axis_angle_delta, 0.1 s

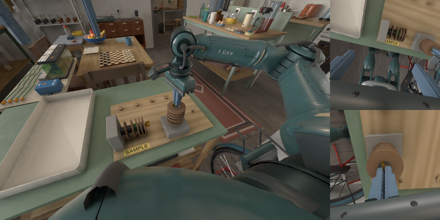R 395 -195 178, 0 -1 -100, 99 15 0, 3. L 413 60 424, 0 0 -100, 0 -100 0, 110. Base. Head -22 46. Camera 104 -29 479, 64 -25 -73, -37 -93 0

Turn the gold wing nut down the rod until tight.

right position: 0.0 0.1 0.0; rotation: 0.02 -0.01 -1.00 29.0; gripper: 0.0
left position: 0.0 0.0 0.0
base: 0.0 0.0 0.0
head: 0.0 -0.1
